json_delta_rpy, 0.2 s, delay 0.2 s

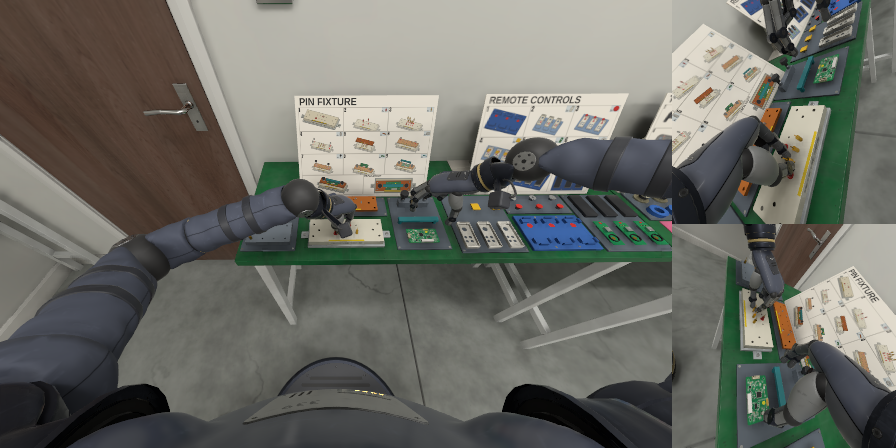R 498 -243 916, 0 0 -100, 56 83 0, 74, tips 15 2 125, 23 91 125, 7 91 125, -10 40 66, -22 39 59. L 500 -19 849, 4 -1 -100, -71 70 -4, 0, tips 16 -37 125, 16 -55 126, 6 -45 62, -11 -43 56, -22 -42 51. Base. Head 0 52. Camera 125 0 1348, 62 0 -79, 0 -100 0

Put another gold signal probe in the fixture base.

{"left": {"position": {"x": 0.1, "y": 0.1, "z": -2.3}}}
